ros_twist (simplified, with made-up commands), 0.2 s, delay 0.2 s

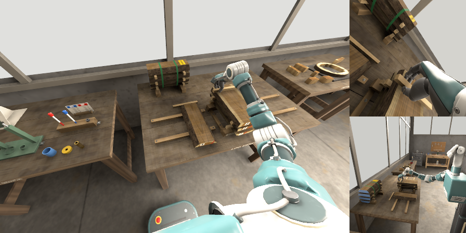R 648 -458 184, 3 -24 -97, 100 0 3, 13, tips 15 33 124, 24 61 125, 6 61 125, -10 43 56, -22 42 51. Base. Head -15 50. Camera 128 -25 647, 62 -16 -77, -26 -97 0

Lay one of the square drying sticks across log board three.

twist: {linear: {x: 0.000, y: -0.003, z: -0.004}, angular: {x: 0.00, y: 0.00, z: 0.00}}
gripper: {position: 0.018}
thumb: {thumb_x: 0.000, thumb_y: -0.008, thumb_z: 0.001}
index: {index_x: 0.000, index_y: 0.009, index_z: 0.001}
middle: {middle_x: 0.000, middle_y: 0.009, middle_z: 0.001}
ring: {ring_x: 0.000, ring_y: 0.000, ring_z: 0.000}
little: {little_x: 0.000, little_y: 0.000, little_z: 0.000}
cmd_vel: {linear: {x: 0.000, y: 0.000}, angular: {z: 0.00}}
head: {pan: 0.00, tilt: 0.00}
